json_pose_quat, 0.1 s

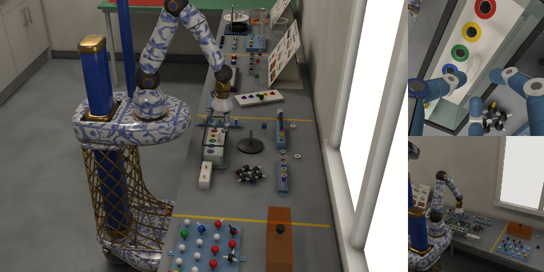R 374 -34 142, -4 0 -100, 100 2 -4, 34, tips 0 -21 146, 23 13 148, -23 13 147. Base. Camera 520 -1665 1173, -11 83 -55, 99 12 -1
{"arm": {"position": [0.374, -0.034, 0.142], "rotation": [0.013, -0.700, -0.714, 0.014], "gripper": 0.034, "thumb": [0.000, -0.021, 0.146], "index": [0.023, 0.013, 0.148], "middle": [-0.023, 0.013, 0.147]}, "base": [0.000, 0.000, 0.000]}

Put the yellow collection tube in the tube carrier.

{"arm": {"position": [0.405, -0.025, 0.178], "rotation": [0.014, -0.665, -0.747, 0.013], "gripper": 0.028, "index": [0.019, 0.011, 0.147], "middle": [-0.019, 0.011, 0.146]}}
